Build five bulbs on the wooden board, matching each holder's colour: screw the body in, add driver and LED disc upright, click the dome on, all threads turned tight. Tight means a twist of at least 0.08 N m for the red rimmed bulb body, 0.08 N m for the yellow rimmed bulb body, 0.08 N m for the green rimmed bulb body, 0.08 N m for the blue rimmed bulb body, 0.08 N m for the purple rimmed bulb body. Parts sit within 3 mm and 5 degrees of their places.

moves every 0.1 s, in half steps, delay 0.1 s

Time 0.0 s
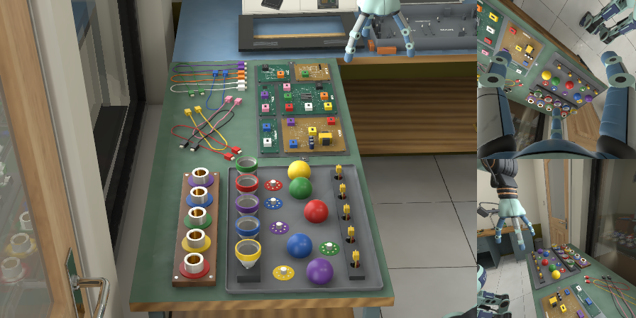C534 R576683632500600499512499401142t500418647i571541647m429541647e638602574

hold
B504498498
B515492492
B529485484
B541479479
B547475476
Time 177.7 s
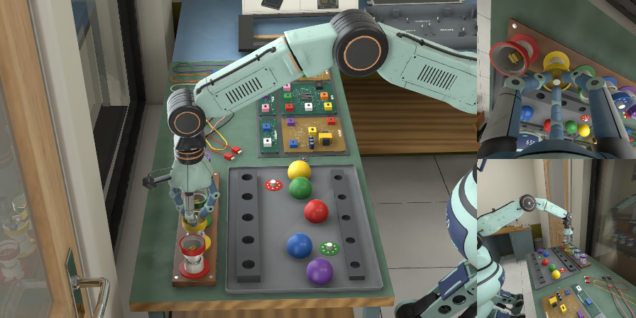C534 R473741555500600500508500600021t500481646i516509646m484509646e554647564

Rt500494501i505503501m494504501
Rt500493502i506503502m494504502
R500502500t500493502i506504501m493504502
R500500500i506504502
R500488500500502500500t500493503i506504502m494504503
R499472498500506500500t500496501i503502501m496502501
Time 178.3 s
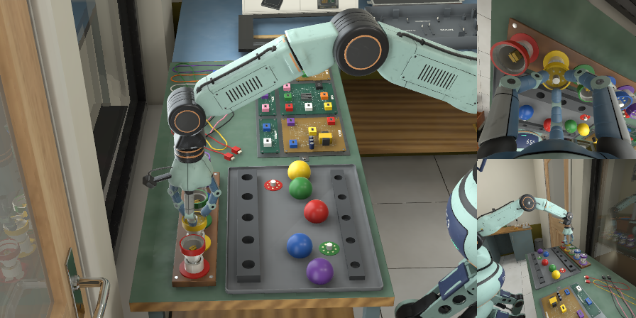C534 R473741555500600500508500600032t500477646i521512646m479512646e554647564

R514466517498510501500t500504499i494497498m505497498
R541474550500514500500t500510496i488493495m511493495
R558488577500518500500t500501500i499500500m501500500
R564504583500518500500t500498501i503501502m498501502
R566514582500518500500
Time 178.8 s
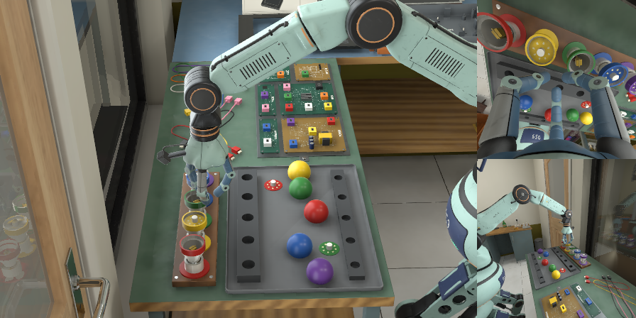C534 R482735567499600500520500598026t500478646i517510645m482510645e560636569

R566518582499518498500i502501501
R564520583501518497500
R564522583502518499500
R564524583500518500500
R564526583500516500500
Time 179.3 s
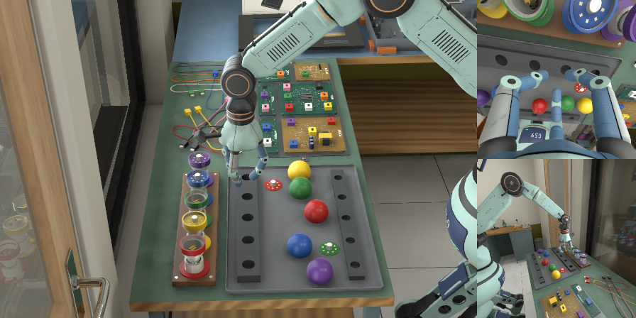C534 R500740590499600500537501593032t500476647i521512647m479512647e569625579

R563528581502516499500
R563534581502518499500
R549538564502516499500
R529542539502512499500
R513532515500508500500
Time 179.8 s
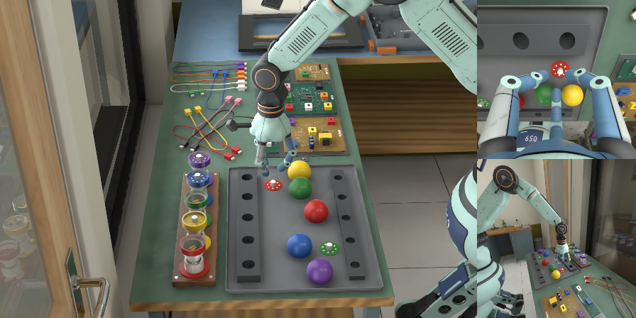C534 R516749610499600500551500586032t500476647i521512647m479512647e573623589

R505514504
hold
hold
hold
R499522498t500505500i495497500m505497500
R500540500
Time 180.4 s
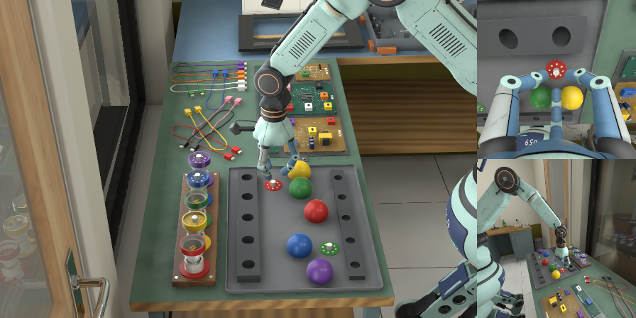C534 R517752611499600500553500585032t500476647i521512647m479512647e572625590

R498534501t500505500i495497500m505497500
R500518500t500505500i495497500m505497500
R500510500t500505500i495497500m505497500
R500506500t500505500i495497500m505497500
Rt500505500i495497499m506497499
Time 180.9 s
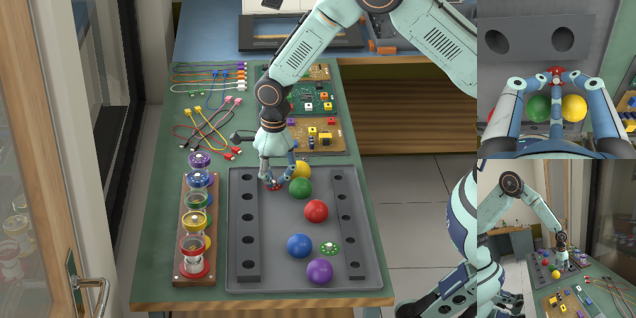C534 R517759611499600500553500585016t500484647i514508647m486508647e569629592

Rt500505500i495497499m506497499
Rt500501499i497499498m503498498
R500502500t500504497i493496496m507496496
R500502500t500508495i489494493m511494493
Rt500509496i489494494m512493493
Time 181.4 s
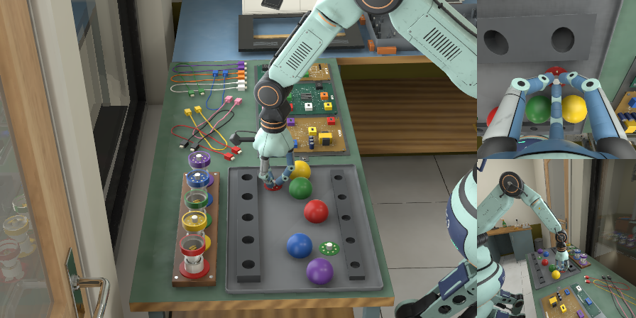C534 R517760611499600500553500585009t500487647i511506647m489506647e569629592

R500496500t500506497i492496496m508495495
R500480500m508495496
R497462495
R482454469
R466452441
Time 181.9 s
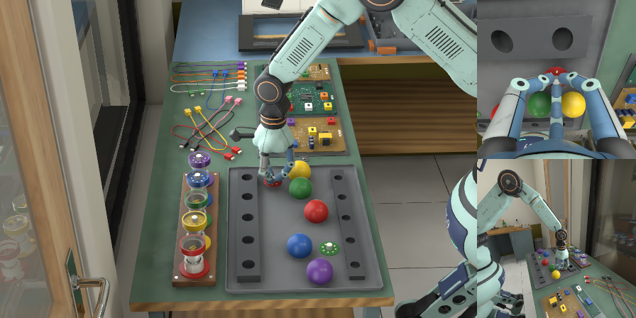C534 R516754610499600500553501585008t500488646i510506646m489506647e571625589

R458458423
R453466419
R451472415
R451474415
R451476415
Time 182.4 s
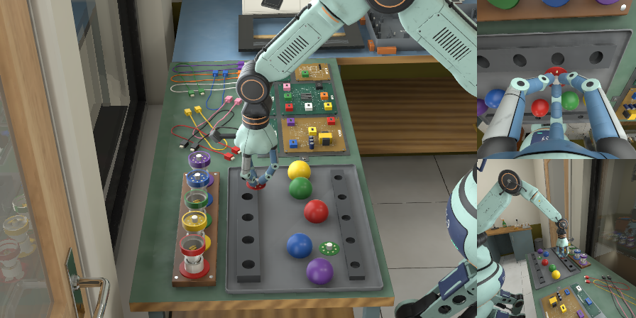C534 R504744588500600500553500585008t500488646i510506646m489506647e570625578

R451476415
R451476415
R451478415
R451480415
R451482415
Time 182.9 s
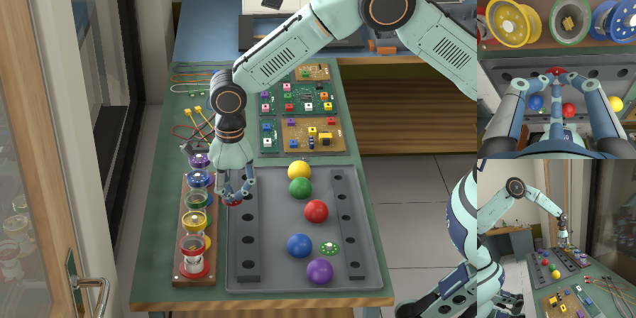C534 R492738567500600500553500585008t500488646i510506646m489506647e566629570

R451482415
R450484413
R450490413
R453498419
R468516445500502500500
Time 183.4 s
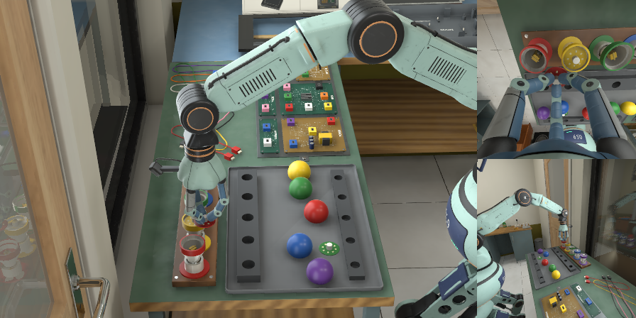C534 R477734541500600500553500585008t500488646i510506646m489506647e557645557

R485530474t500507497i491494495m510494494
R493520492498500501500t500506497i493495496m509494495
R498506501m508495495
hold
R500500500
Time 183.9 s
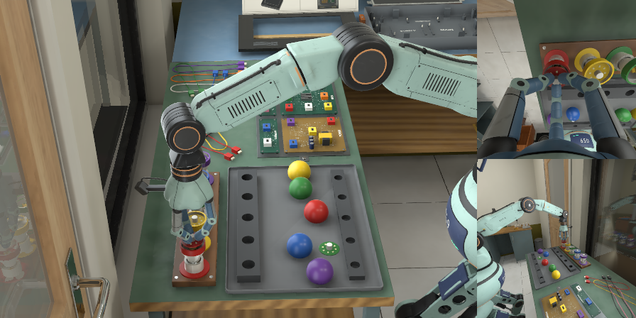C534 R473738535500600500553500585008t500488646i510506646m490506647e554650555

hold
R500504500
R498508501
R498512501
R500512500
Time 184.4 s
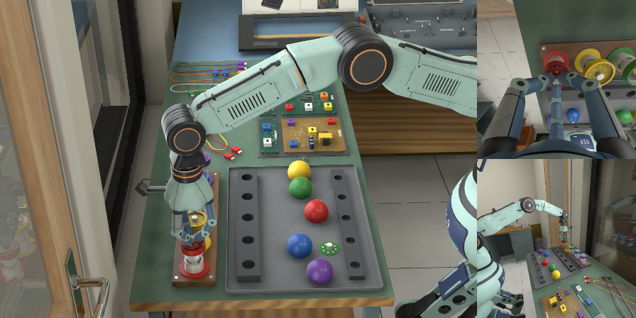C534 R473739535500600500553500585008t500488646i510506646m490506646e554650555

R500512500
R500510500
R500506500
hold
hold
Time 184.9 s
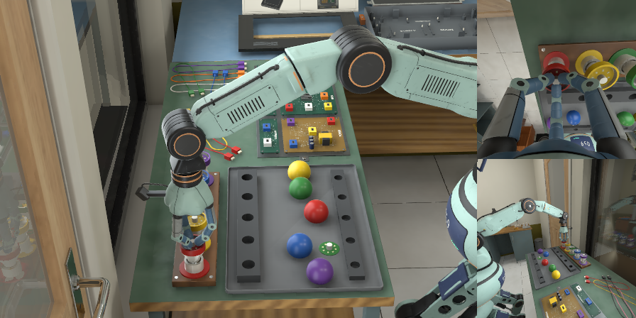C534 R473742535500600500553500585008t500487646i510506646m490506646e554651555

Rt500504498i495497497m506496497
Rt500501499i498499499m502499499
Rt500499500i501501500m499501500
Rt500497500i503502500m497502500
Rt500495500i504502500m496502500
Rt500484500i514508500m485509500
Rt500474500i523514500m477514500
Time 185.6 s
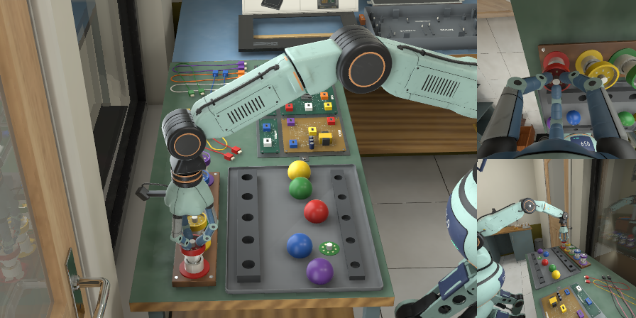C534 R473742535500600500553500585020t500481646i515508646m485509646e554651555

Rt500472500i525515500m475514500
R502506499t500472501i524515500m475514500
Rt500490500i513508500m482510500
R500500500t500500501i503501500m496503500
Rt500504501i498498501m503499501
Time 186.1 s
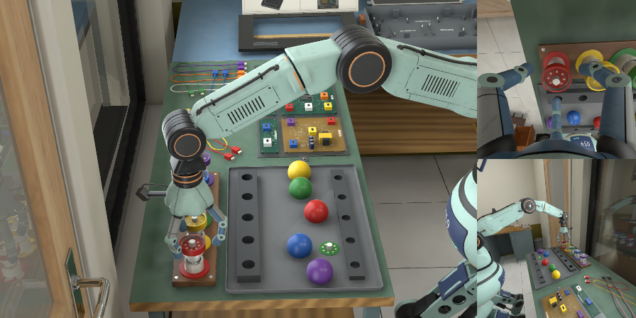C534 R473742535500600500553500585080t500452646i541524646m458524646e554651555

hold
hold
hold
R500496500i499500500
R500490500
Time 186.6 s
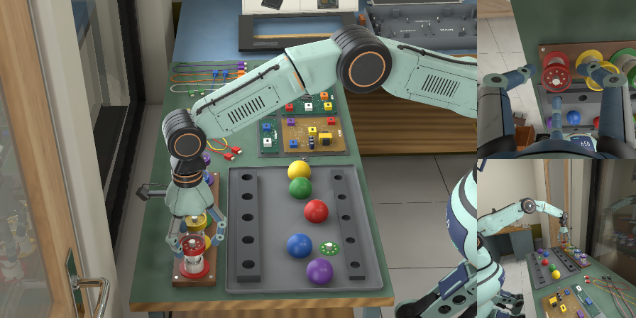C534 R473742535500600500553500585073t500456647i539522647m462522647e554651555

R500476500
R507464500500498500500
R537466497
R572476493500498500500
R593488493500498500500
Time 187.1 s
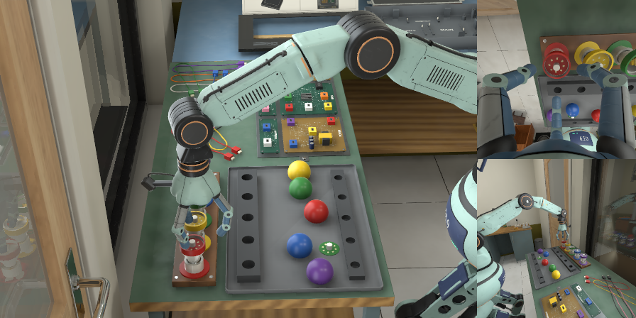C534 R481734535500600500552500585073t500456647i538522647m462522647e560639556

R599502491502496499500
R597510492
R597514492499498498500
R599514491499498498500
R597516492499498498500
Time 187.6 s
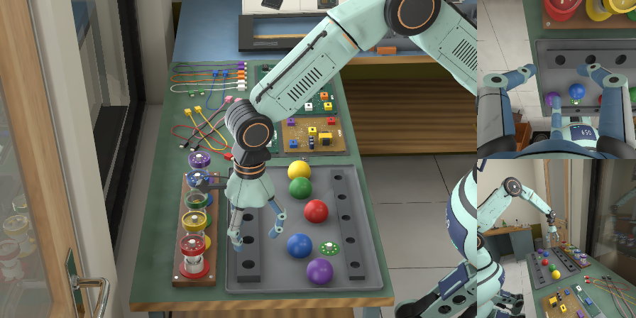C534 R506736533499600500550500586073t500456647i538522647m462522647e572624556

R596518491499496498500
R594520492
R594526492502498499500
R588532493502498499500
R559536494499498498500
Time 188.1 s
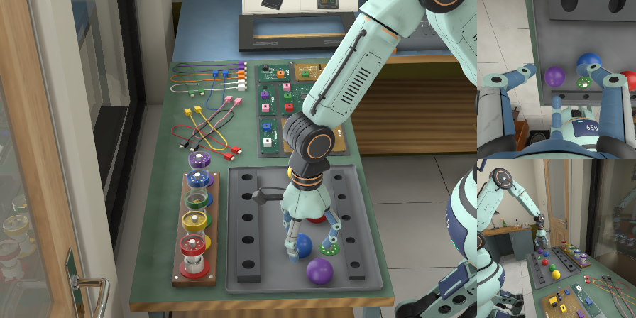C534 R532742530499600500548500588073t500456647i538522647m462522647e584614556

R529536497499498498500
R511524498
hold
hold
hold
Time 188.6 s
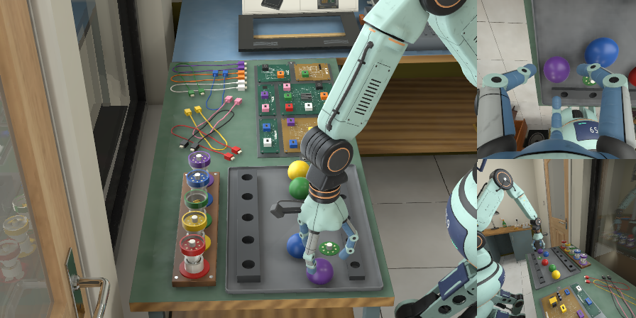C534 R538748530500600500547500588073t500456647i538522647m462522647e584615554

R498524501t500505500i496497500m504497500
R498548501
R497542499t500505500i496497500m504497500
R499522498t500505500i495498500m505497500
R500508500t500505500i495498500m505497500
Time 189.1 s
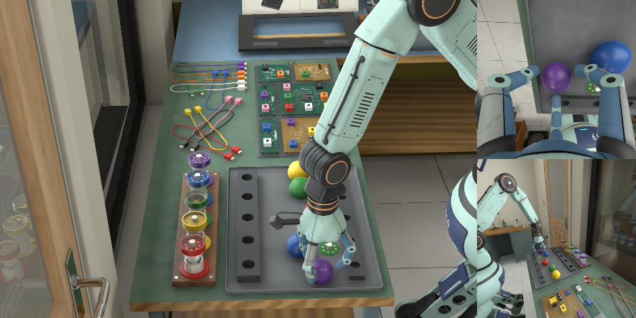C534 R538755530500600500547500588063t500461647i534519647m465520647e579619552

Rt500506500i495497500m505497500
R500500500t500506500i495497500m505497500
Rt500505500i495497500m505497500
Rt500506500i495497500m505497500
Rt500503499i496498499m504498499
Rt500509496i488493495m512493495
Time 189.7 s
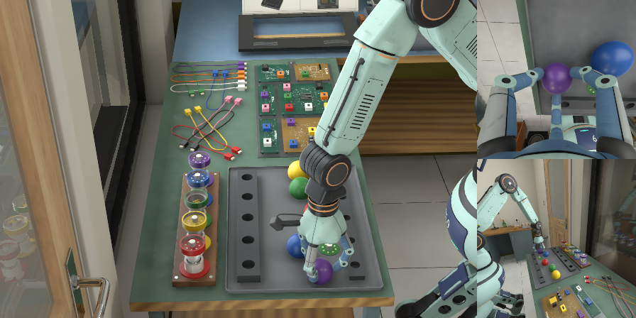C534 R538756530500600500547500588047t500469647i528516647m472516647e579619552

Rt500515494i481489491m520489491
R500498500t500517493i479488490m522488490
R500480500m521488491
R496462505t500516494
R479446528
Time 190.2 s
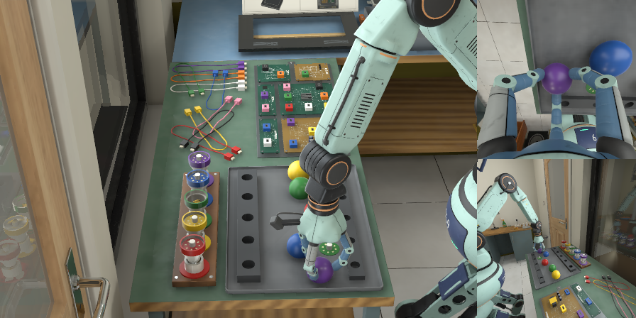C534 R538754530500600500547500588044t500471646i526515646m474515646e580618553

R459440554
R444450571
R438464580
R435470584
R437474583
